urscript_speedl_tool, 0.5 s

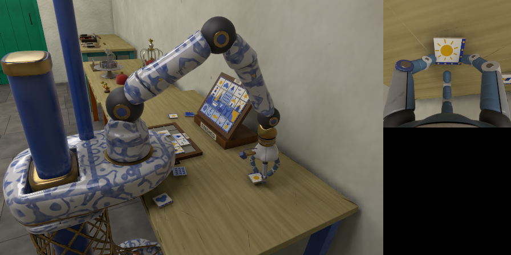R 306 596 764, 13 99 3, 28 -7 96, 45, tips 0 -32 147, 30 22 147, -18 10 143. Base. Camera 626, 2 47 88, 100 -4 0

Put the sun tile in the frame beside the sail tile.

speedl(in_tool([0.179, 0.089, -0.064, 0.01, 0.02, -0.08]), a=5)
rq_move(201)
set_thumb([0.000, 0.000, 0.000])
set_index([0.000, -0.002, 0.000])
set_middle([0.000, 0.000, 0.000])
set_base([0.000, 0.000, 0.000])
